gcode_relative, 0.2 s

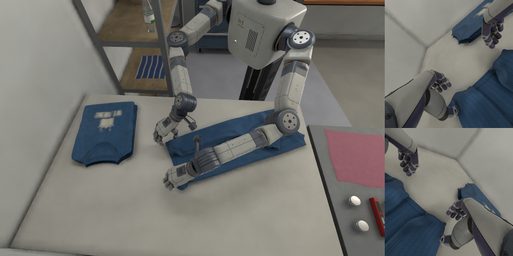R 677 91 855, 3 -1 -100, 98 -18 3, 51, tips 15 14 124, 21 80 126, 4 79 125, -13 80 122, -28 82 109. L 748 273 852, 5 -2 -100, -87 49 -6, 50, tips 15 -14 125, 21 -79 125, 4 -80 125, -13 -79 121, -27 -82 109. Base. Camera 842 520 1641, -32 -44 -84, -79 61 -2

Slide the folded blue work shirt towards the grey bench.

T1 G91 G1 X-0.4 Y2.7 Z-11.2 A0.0 B0.0 C0.0 S50.6
T2 G91 G1 X-1.1 Y2.2 Z-10.5 A-0.2 B0.7 C-0.3 S50.0
